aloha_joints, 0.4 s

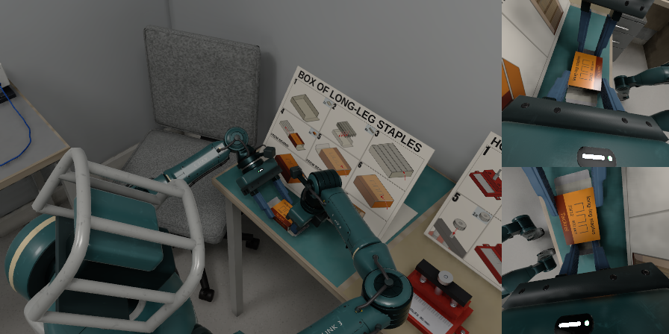R joints 92 24 -96 80 -81 72 -25, 535 -48 17, 5 25 -97, 98 -18 0, 26. L joints 55 14 -34 61 -89 91 -72, 550 26 19, -18 -81 -56, -98 21 1, 55. Torso joints 257. Base. Camera -170 -417 1076, 55 41 -73, 60 -80 0
[0.966, 0.238, -0.591, 1.058, -1.555, 1.587, -1.254, 0.50, 1.610, 0.418, -1.677, 1.396, -1.409, 1.252, -0.440, 0.23, 0.257, 0.000, 0.000, 0.000]

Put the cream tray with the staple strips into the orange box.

[0.967, 0.236, -0.592, 1.057, -1.556, 1.587, -1.253, 0.44, 1.623, 0.433, -1.692, 1.447, -1.448, 1.221, -0.259, 0.23, 0.257, 0.000, 0.000, 0.000]
